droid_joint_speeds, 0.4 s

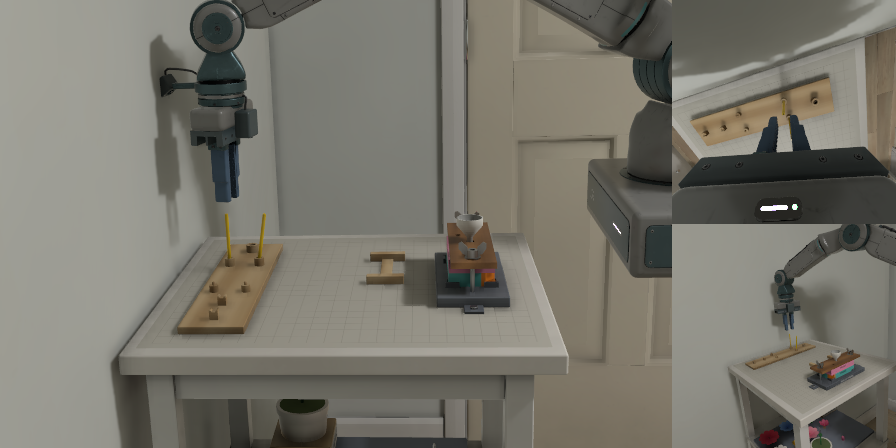R joints -15 53 -3 61 3 65 25, 706 155 938, 1 0 -100, -22 -98 0, 17. Torso joints 525. Base. Camera 439 1438 1242, 9 -96 -26, -100 -8 -4

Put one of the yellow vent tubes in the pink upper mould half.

[0.00, 0.05, 0.00, 0.00, 0.00, -0.05, 0.00, 0.84, 0.000, 0.000, 0.000, 0.000]
